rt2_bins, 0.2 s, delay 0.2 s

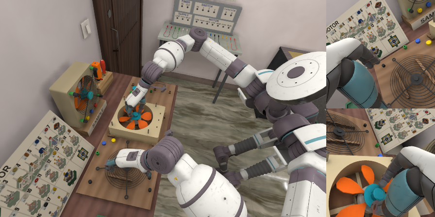R 820 -190 939, -1 -2 -100, 87 50 -2, 20, tips 21 30 153, 23 86 155, 8 54 93. L 863 164 1018, 0 0 -100, -94 34 0, 119, tips 22 14 152, 30 -130 154, 6 -130 154. Base. Camera 859 443 1697, -20 -64 -74, -98 17 11

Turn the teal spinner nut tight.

0 128 128 128 129 128 185 214 128 128 128 128 128 128 128 128 128 128 128 128 128 128 128 0 128 128 128 128 128 128 128 128 128 128 128 128
